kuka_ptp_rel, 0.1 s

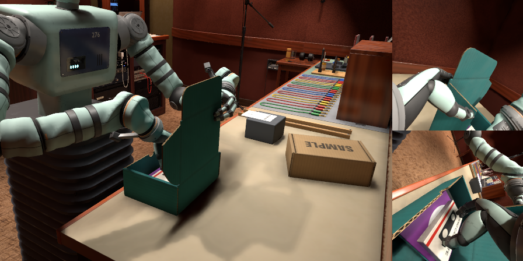R joints 49 47 -53 114 75 -62 -11, 454 -58 879, 37 1 -93, 2 100 2, 58, tips 11 4 105, 16 74 105, 4 76 105. L joints 35 21 -14 100 92 -62 52, 515 10 1018, -20 -92 -34, -96 25 -11, 47, tips 11 -1 104, 17 -62 106, 4 -59 106. Torso joints 254. Base. Camera 872 -694 1278, -46 81 -36, 86 50 4

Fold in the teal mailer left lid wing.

R: GRIP(60.0)
L: GRIP(36.3)
L: SET_thumb({thumb_x 0.2, thumb_y -4.0, thumb_z -0.2})
L: SET_index({index_x 0.0, index_y 3.0, index_z -0.4})
L: SET_middle({middle_x 0.0, middle_y -2.0, middle_z -0.8})
